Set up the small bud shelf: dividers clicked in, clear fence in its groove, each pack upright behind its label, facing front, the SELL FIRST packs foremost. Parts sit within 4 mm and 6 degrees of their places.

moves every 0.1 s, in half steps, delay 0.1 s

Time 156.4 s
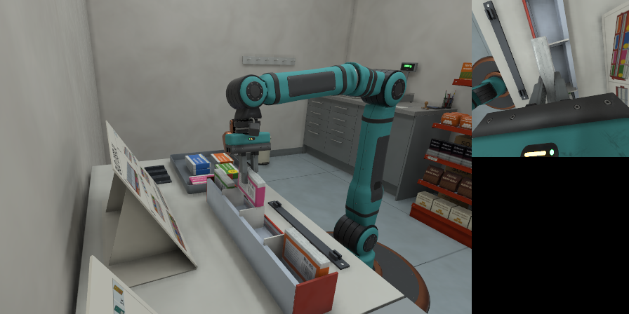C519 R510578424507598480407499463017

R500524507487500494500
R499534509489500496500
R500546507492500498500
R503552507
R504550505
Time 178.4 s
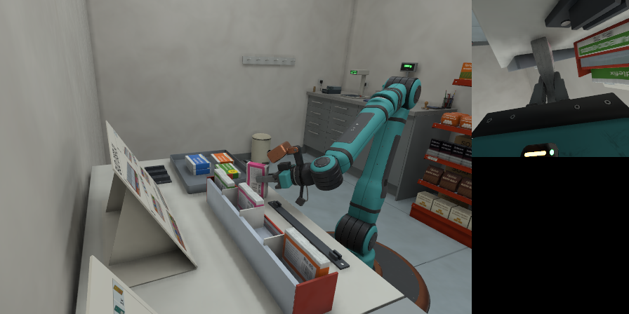C519 R521597477419531550448500415016

R494478506487500476500
R493476508480500467500
R491478507478500463500
R491480507476500462500
R490484505476500462500
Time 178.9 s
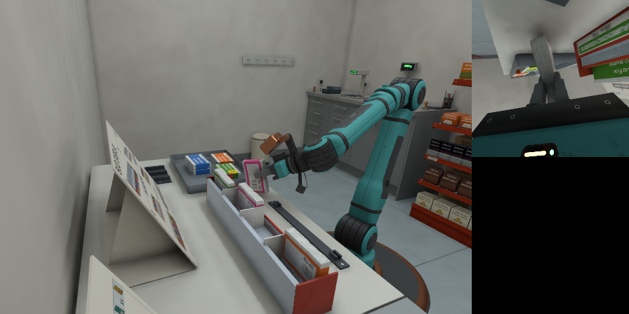C519 R520593478427551545448501415016

R489486507474500461500
R488480500474502461500
R488472488477506461500
R486450466478514463500
R485432444479520464500
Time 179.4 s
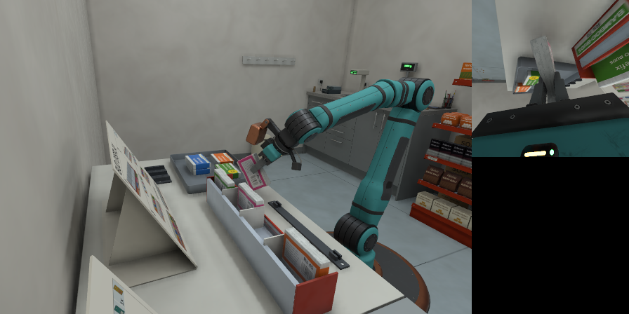C519 R517589478447578533447500415016

R482420429478524466500
R483422420479526469500
R482432417478528470500
R483440415478528470500
R482450414475530471500
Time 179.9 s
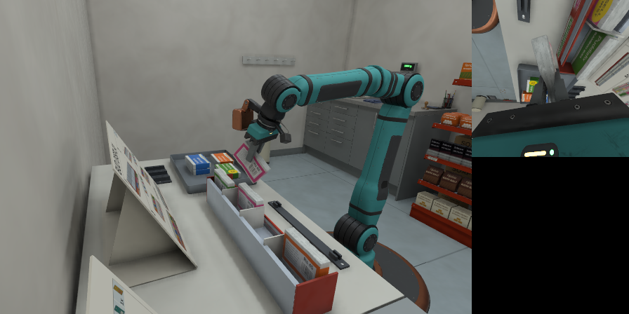C519 R513574463474593525433502426016

R482458414474530473500
R482466414473530475500
R482474414473528475500
R481484411472528476500
R481494411471530478500
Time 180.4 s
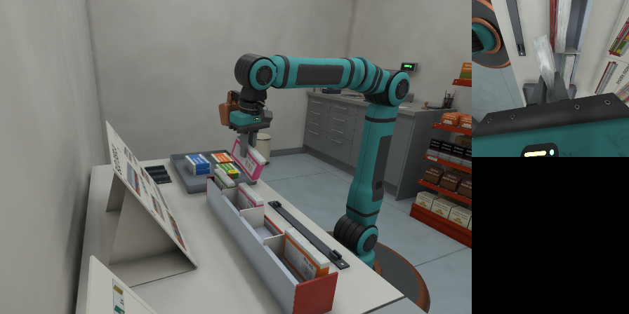C519 R508565443498600509419504442016

R482506414470530480500
R482514421472528481500
R487526441478520487500
R491532460485514491500
R498524480
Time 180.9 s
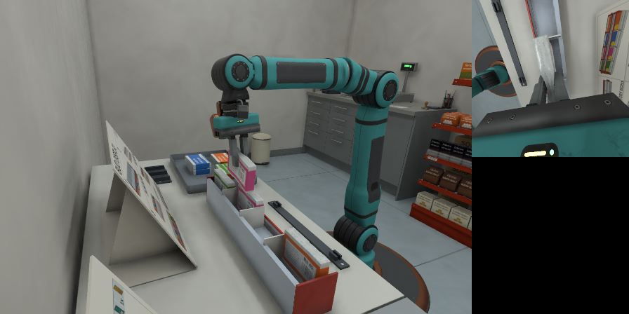C519 R503567425513598487409506458016

R501512494497504498500
R503502499
hold
hold
hold
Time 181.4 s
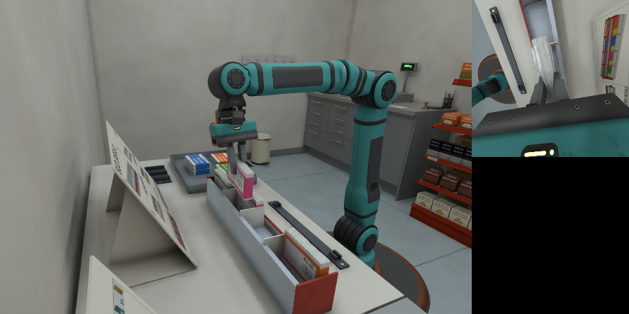C519 R503570423514597483408507461016

hold
R503512499501500498500
R501526498502500497500
R501534498
R502530497502500497500
R506518494
R508510491499500497500
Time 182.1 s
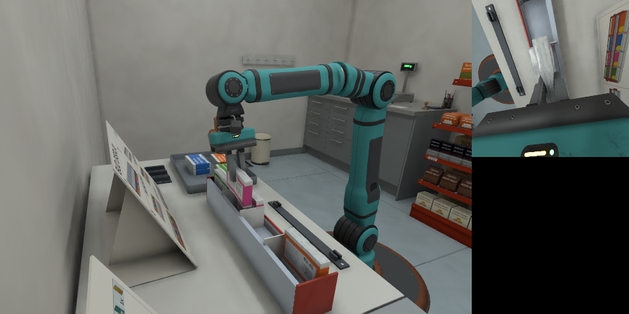C519 R503575422516597484408509461016

R506506494495502497500
R502510501490502497500
R499518506487502494500
R500526507487500494500
R500538507490500497500
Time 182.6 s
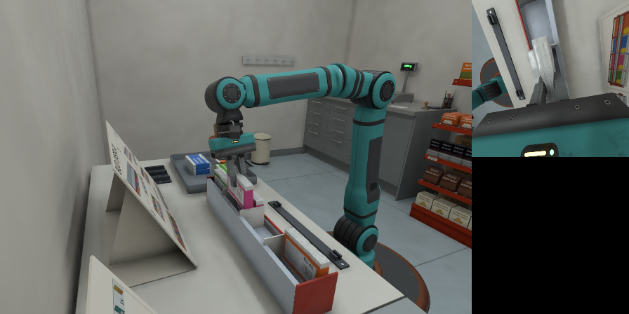C519 R503579421519596479408510462016

R500546507495500501500
R502546504497500505500
R505538503498500508500
R506522501
R504508500498500503508
